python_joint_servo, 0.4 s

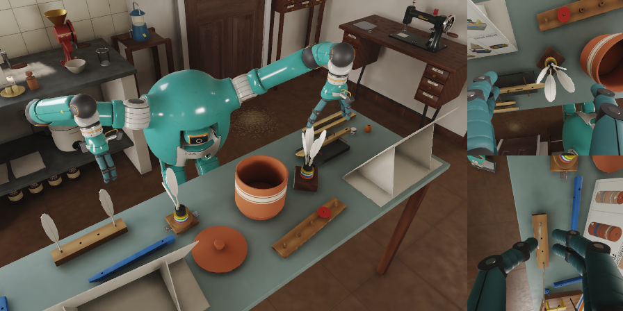R joints 128 119 -67 121 115 -98 24, 384 -385 223, 26 5 -97, 94 21 26, 19, tips 0 -19 145, 12 18 146, -12 17 146. L joints 160 80 -105 73 -62 113 -64, 505 352 317, -1 0 -100, 0 -100 0, 126, tips 0 75 145, 12 -74 147, -12 -74 147. Torso joints 372. Base. Camera 1309 -354 1007, -70 31 -64, 40 92 0
right.servo_j([2.231, 2.069, -1.164, 2.118, 1.998, -1.708, 0.421])
right.gripper.move(0.019)
right.move_thumb(0.000, -0.019, 0.145)
right.move_index(0.012, 0.018, 0.146)
right.move_middle(-0.012, 0.017, 0.146)
left.servo_j([2.793, 1.390, -1.835, 1.273, -1.082, 1.973, -1.123])
left.gripper.move(0.126)
left.move_thumb(0.000, 0.075, 0.145)
left.move_index(0.012, -0.074, 0.147)
left.move_middle(-0.012, -0.074, 0.147)
torso.move(0.372)
base.move(0.000, 0.000, 0.000)

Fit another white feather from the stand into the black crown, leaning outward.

right.servo_j([2.229, 2.147, -1.254, 2.106, 1.958, -1.666, 0.301])
right.move_middle(-0.012, 0.018, 0.146)
left.servo_j([2.791, 1.391, -1.836, 1.275, -1.082, 1.971, -1.123])
torso.move(0.373)
